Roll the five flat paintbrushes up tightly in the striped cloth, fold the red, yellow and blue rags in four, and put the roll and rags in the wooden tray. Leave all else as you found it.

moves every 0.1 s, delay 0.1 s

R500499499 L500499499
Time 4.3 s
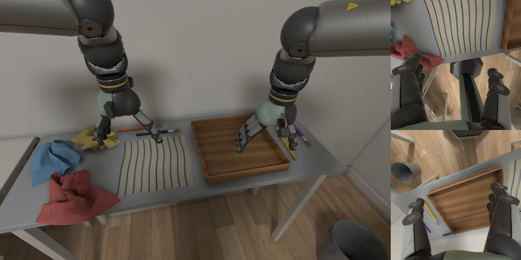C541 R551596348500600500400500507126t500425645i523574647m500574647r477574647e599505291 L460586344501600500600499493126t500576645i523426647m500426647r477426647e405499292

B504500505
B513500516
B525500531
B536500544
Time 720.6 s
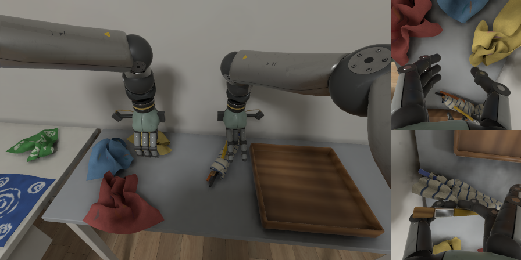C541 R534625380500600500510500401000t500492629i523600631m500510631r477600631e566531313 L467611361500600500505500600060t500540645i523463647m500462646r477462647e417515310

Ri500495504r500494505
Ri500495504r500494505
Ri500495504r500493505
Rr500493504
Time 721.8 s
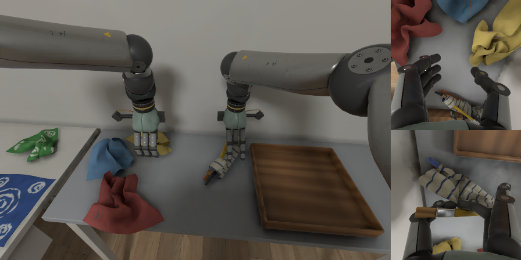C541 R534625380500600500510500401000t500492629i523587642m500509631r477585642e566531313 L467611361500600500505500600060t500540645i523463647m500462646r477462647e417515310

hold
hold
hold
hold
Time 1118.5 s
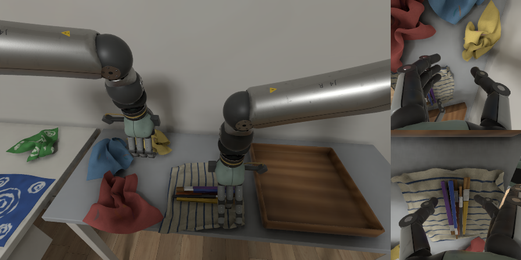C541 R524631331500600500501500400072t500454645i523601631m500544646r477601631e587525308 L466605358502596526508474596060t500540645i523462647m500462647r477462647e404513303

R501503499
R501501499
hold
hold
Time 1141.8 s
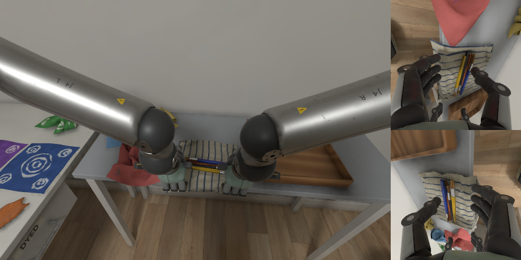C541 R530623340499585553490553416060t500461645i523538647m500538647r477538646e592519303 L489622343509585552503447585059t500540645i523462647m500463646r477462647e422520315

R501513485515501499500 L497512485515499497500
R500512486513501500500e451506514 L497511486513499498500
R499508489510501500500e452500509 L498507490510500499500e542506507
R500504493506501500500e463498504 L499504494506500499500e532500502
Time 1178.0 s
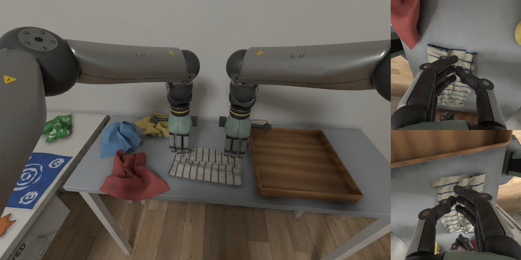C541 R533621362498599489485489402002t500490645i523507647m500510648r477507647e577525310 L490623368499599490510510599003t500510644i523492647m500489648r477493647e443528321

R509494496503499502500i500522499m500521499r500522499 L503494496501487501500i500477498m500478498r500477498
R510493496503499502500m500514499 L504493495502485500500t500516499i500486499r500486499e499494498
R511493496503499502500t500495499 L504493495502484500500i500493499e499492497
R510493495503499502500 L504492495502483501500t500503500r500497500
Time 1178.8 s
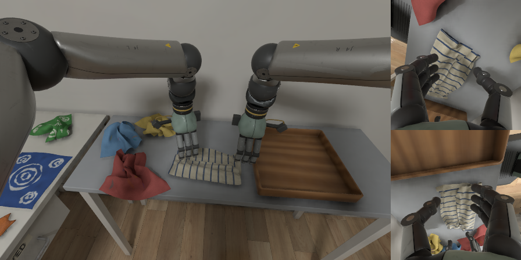C541 R541616360493600498487497401060t500460645i523538647m500538646r477538647e592521304 L493618366500600495466505594069t500544645i523458647m500457647r477458647e440525320

R510493495503499502500 L504493495502484500500
R511493496503499502500 L504494495502483501500
R510493496503499502500 L504494495502483501500e504495498
R510493496503499502500 L505495494502484500500e504494498
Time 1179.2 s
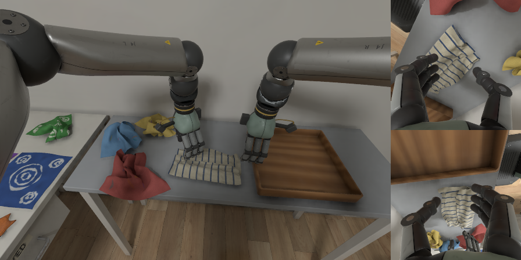C541 R546613359490599502489500401060t500460645i523538647m500538646r477538647e600520300 L495615364500600498444502583068t500544645i523458647m500458647r477458647e440523319

R511493495503500502500 L504496495502484500500e503497499
R511493495502500502500 L504497495501483500500e503502501
R510493495502499502500 L504497495500483500500e504502501
R510494496503499502500 L504498495500483500500e506497499
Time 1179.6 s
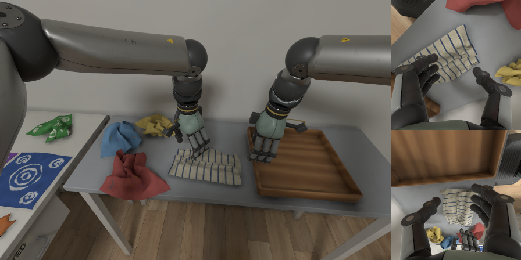C541 R551610357487599506490504401060t500460645i523538647m500538646r477538647e607520296 L497613363500600500425500566068t500544645i523458647m500458647r477458647e440521319

R510494495503499502500 L504498495500483500500e506497499
R511494494503499501500 L504498495500483500500
R510494494503500501500 L504498495501484500500
R510495495 L504499495501484500500e504502501
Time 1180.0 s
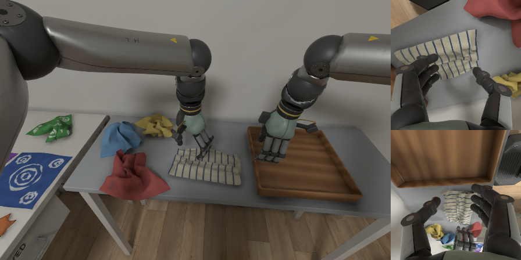C541 R555608356484598510491508401060t500460645i523538647m500538646r477538647e613520291 L499613361500600500410500544068t500544645i523458647m500458647r477458647e441520318

R510495494502500500500 L505500495500483500500e506498499
R510495493503500499500 L505500495500483500500e506498499
R510495493503501499500 L504499494500484500500e504502501
R510495493502501500500 L504500494500484499500e502504502
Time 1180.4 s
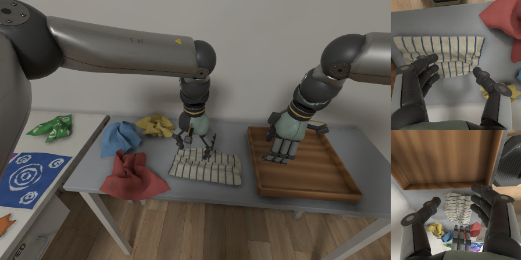C541 R560606354484598513491512401060t500460645i523538647m500538646r477538647e618520286 L502613359499600500402499520068t500544645i523458647m500458647r477458647e443520318

R509496493502500500500 L504501495500483499500e503502501
R509497493502500500500 L504501496500483500500e505499499
R509496493503500500500 L503500495500483500500e505498499
R510495493503500499500 L504501495501483500500
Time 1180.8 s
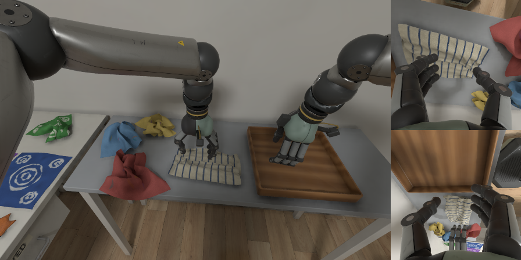C541 R565605351484597517490515402060t500460645i523538647m500538646r477538647e623520281 L504613358500600500400500495068t500544645i523458647m500458647r477458647e444520318

R510495493502501499500 L503501495501484500500
R509497493502501500500 L503502495500484500500
R510496493502501500500e508500489 L503502496500483500500e503504502
R510496493502500500500e507499489 L503502495500483499500e504499500
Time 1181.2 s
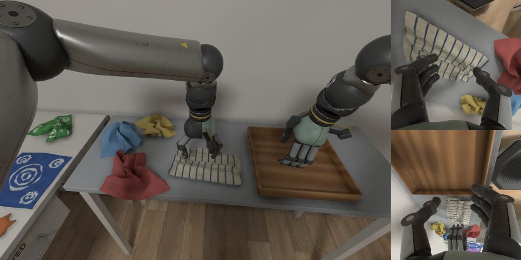C541 R570603349484597521489519402060t500460645i523538647m500538646r477538647e628521276 L506614356500600500405500470068t500544645i523458647m500458647r477458647e445521319

R509496493503500499500 L502502495500483499500e504498499
R509496493503500499500 L502503495500483500500
R509496493502500500500 L502503496500484500500
R510496493502501500500 L502503496501484500500
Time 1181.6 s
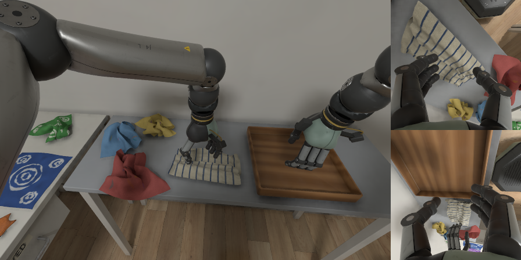C541 R574602346485596525489523403060t500460645i523538647m500538646r477538647e631521271 L507616354500600500416500446068t500544645i523458647m500458647r477458647e446521319

R510496493502501499500 L502504496501483500500
R509496493502500499500 L502504496500483499500
R509496493503500500500 L501504496500484499500e502504502
R509496493503501500500 L501504496500483500500e504498499
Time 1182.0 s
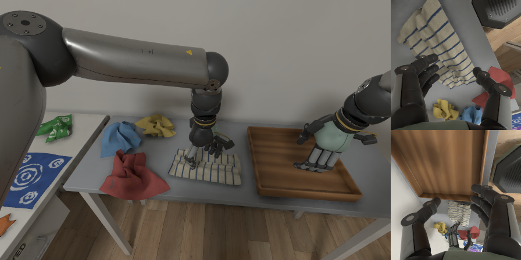C541 R579600344485595528488526404060t500460645i523538647m500538646r477538647e635523265 L509618353500600500432500427068t500544645i523458647m500458647r477458647e445524320

R510496492502501500500 L501503496500483500500e505499499
R510496492502500499500 L501504496500483500500e503504501
R509496494502500499500 L501505496501483500500e501507503
R509496494502500500500 L501505496501484500500e501507503
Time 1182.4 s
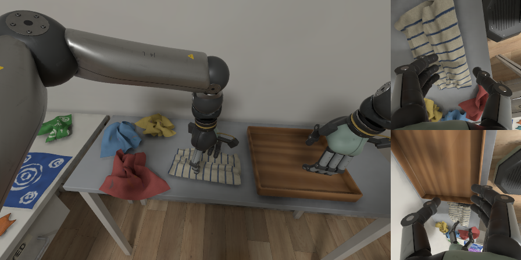C541 R584599341486594531488530405060t500460645i523538647m500538646r477538647e639526259 L509619352500600500453500412068t500544645i523458647m500458647r477458647e446524320

R509496493502501500500 L501504497500485500500
R508497493502501500500 L501503496500486500500
R506497495502500500500 L501502497500489499500
R503497497 L500501498500493499500
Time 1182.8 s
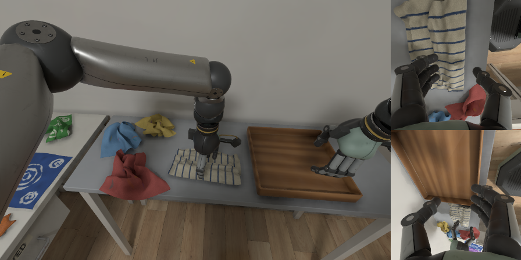C541 R588598339486593534487533406060t500460645i523538647m500538646r477538647e642529254 L510622350499600500475500403068t500544645i523458647m500458647r477458647e446527321

R501498498501500499500 L499501499500496500500
hold
hold
hold
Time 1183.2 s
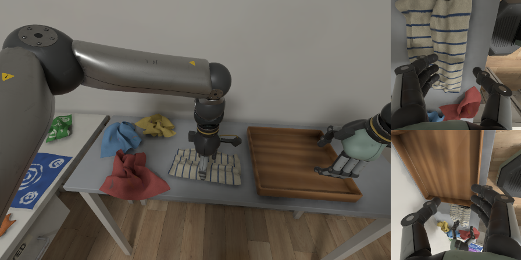C541 R589597338486592536487534407060t500460645i523538647m500538646r477538647e643530252 L511623350500600500482500402068t500544645i523458647m500458647r477458647e446528321

hold
hold
R498498500 L498499499
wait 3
L499500499
L499502500
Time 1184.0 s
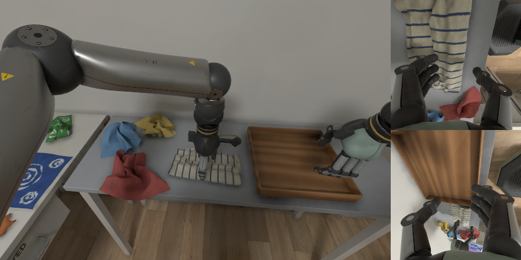C541 R589597338486592536487534407060t500460645i523538647m500538646r477538647e643530253 L510622350500600500482500402068t500544645i523458647m500458647r477458647e446528321

L499506501499499500500
L499509502
L499512502499500500500
L499513501499500500500
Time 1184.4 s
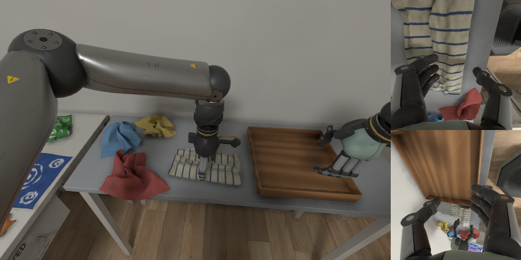C541 R589597338486592536487534407060t500460645i523538647m500538646r477538647e643530253 L510625351499600499483499402068t500544645i523458647m500458647r477458647e447530322

L499512500
L499510499
L499507499
L499504499
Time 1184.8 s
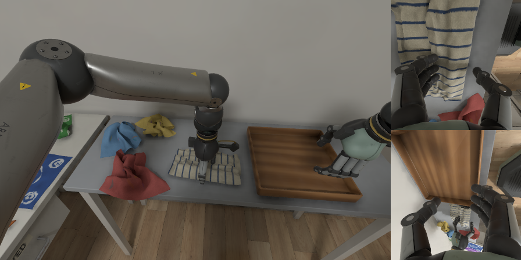C541 R589597338486592536487534407060t500460645i523538647m500538646r477538647e643530252 L510631351499600498483498402068t500544645i523458647m500458647r477458647e448533323

hold
L499500499
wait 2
Lt500496500i500504500m500503500r500503500
Lt500495500i500505500m500505500r500505500
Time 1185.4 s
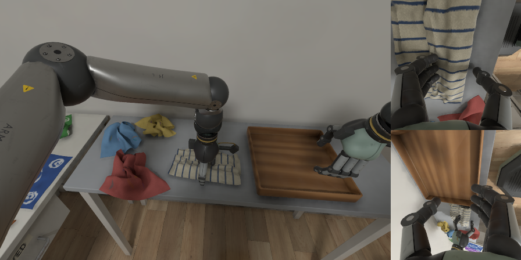C541 R589597338486592536487534407060t500460645i523538647m500538646r477538647e643530252 L510632351499600498483498402068t500544645i523458647m500458647r477458647e448534323

Lt500495500i500505500
Lt500497500i500501500m500501500r500501500
Lt500493499i500503499m500503499r500503499
Lt500499500i500501500m500501500r500501500
Lm500501500
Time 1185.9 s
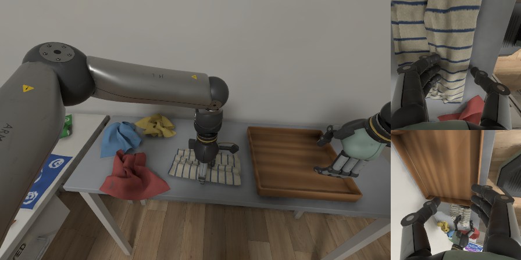C541 R589597338486592536487534407060t500460645i523538647m500538646r477538647e643530253 L510632351499600498483498402058t500538645i523463646m500462647r477463647e448534323

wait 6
L499500499
L499501499
hold
L499500499
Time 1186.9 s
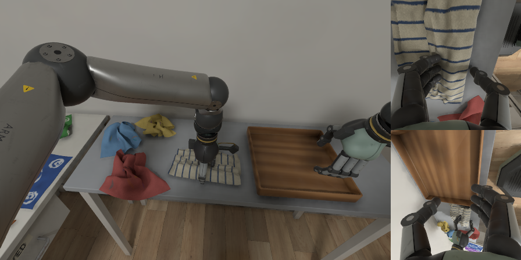C541 R589597338486592536487534407060t500460645i523538647m500538646r477538647e643530253 L510632351499600498483498402057t500538645i523463646m500463647r477463647e448534323

L499500499
L499501499
hold
L499500499
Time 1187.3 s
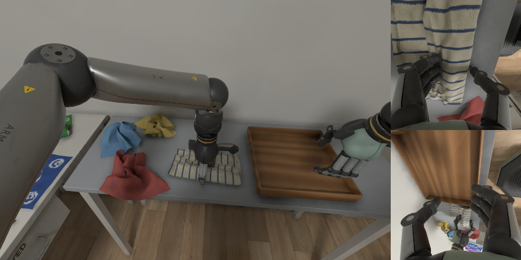C541 R589597338486592536487534407060t500460645i523538647m500538646r477538647e643530253 L510633351499600498483498402057t500538645i523463646m500463647r477463647e448535323

hold
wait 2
L499500500500502499500
L498500501500505499500
L498500501500507500500
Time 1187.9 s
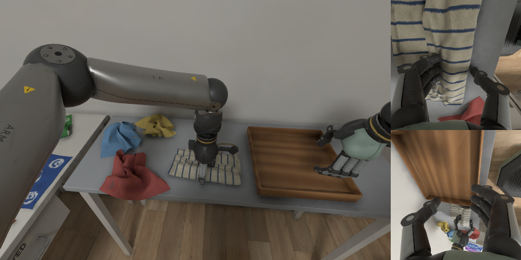C541 R589597338486592536487534407060t500460645i523538647m500538646r477538647e642530253 L510633352500600498481498402057t500538645i523463646m500463647r477463647e448535323

L498500501500508500500
L498500502500510500500
L497501503500513500500
L497500504500514500500
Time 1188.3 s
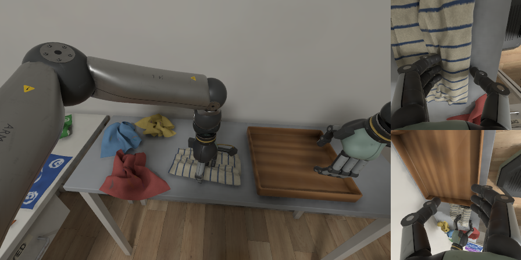C541 R589597339486592536487534407060t500460645i523538647m500538646r477538647e643530253 L510633353500600498467498406056t500538645i523463646m500464647r477464647e448534323

L497500504500515500500
L497501504500515500500
L497500503500516500500i500501500
L496500503499516500500r500499500
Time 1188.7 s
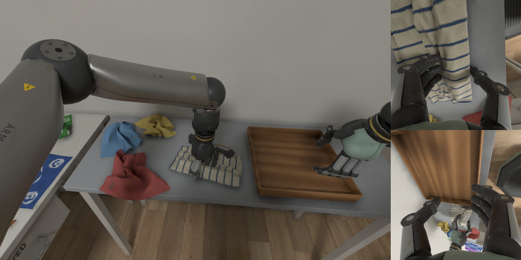C541 R589597339486592536487534407060t500460645i523538647m500538646r477538647e643530253 L509633355499600499447499415056t500538645i523463646m500464647r477464647e448533323

L496501503499515501500
L497501503500515500500
L497500503500515500500
L497500502500515500500
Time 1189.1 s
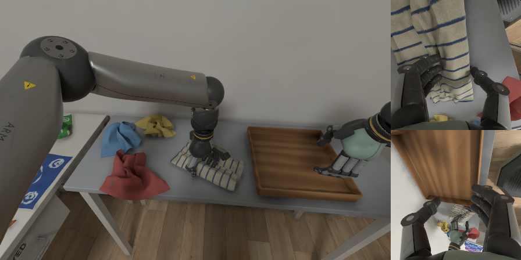C541 R589597339486592536487534407060t500460645i523538647m500538646r477538647e642530253 L508633357499600499428499430056t500538645i523463646m500464647r477464647e449532323

L497501502500516501500r500498500
L497501502500516501500
L498500502500515500500i500501501
L498500501500515500500
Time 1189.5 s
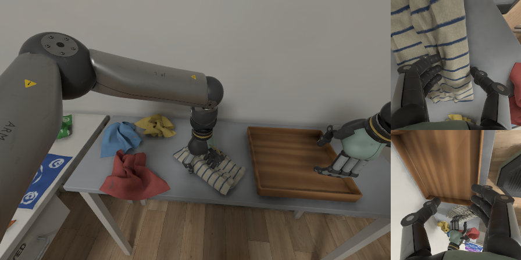C541 R589597339486592536487534407060t500460645i523538647m500538646r477538647e643530253 L507633358499600499414498449056t500538645i523463646m500464647r477463647e450530322

L497500501500516500500m500499500
L497501501500516501500r500501500
L498501501500516501500
L498500500500515500500i500502500
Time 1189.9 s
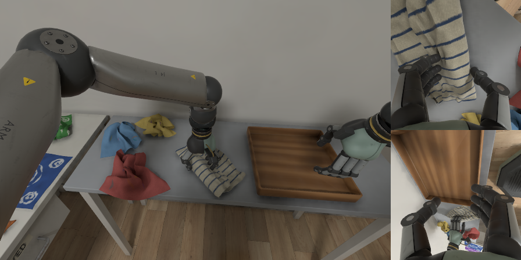C541 R589597339486592536487534407060t500460645i523538647m500538646r477538647e643530253 L507633359499600500405499470057t500538645i523463647m500463647r477463647e450529322

L498500500500515500500
L498501500500515501500
L498501500500515501500
L498500499500516501500i500501500
